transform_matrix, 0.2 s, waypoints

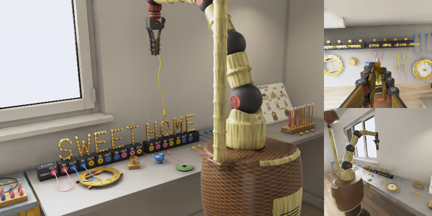R 671 22 586, 6 -2 -100, 0 -100 2, 10. Base. Camera -821 927 671, 83 -52 -22, -54 -84 -3
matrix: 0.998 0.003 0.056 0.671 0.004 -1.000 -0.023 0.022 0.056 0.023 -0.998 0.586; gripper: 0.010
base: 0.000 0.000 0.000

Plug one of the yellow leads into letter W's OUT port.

matrix: 0.998 0.004 0.056 0.678 0.005 -1.000 -0.012 0.093 0.056 0.012 -0.998 0.585; gripper: 0.000
